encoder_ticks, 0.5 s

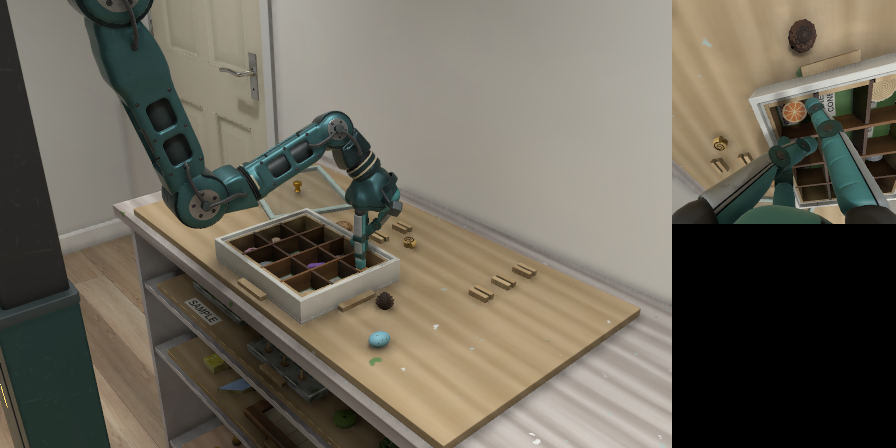R joints 7 9 102 -24 -77 -145, 476 -96 88, 2 -1 -100, -72 70 -2, 60, tips 0 35 135, 34 20 164, -35 20 164. Torso joints 792. Base. Camera -258 -938 694, 54 71 -45, 79 -61 -1
2130,2149,3213,1775,1167,400,60,0,35,135,34,20,164,-35,20,164,792,0,0,2048

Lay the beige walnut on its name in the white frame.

2131,2155,3228,1778,1147,389,63,0,35,135,29,17,163,-32,19,164,792,0,0,2048
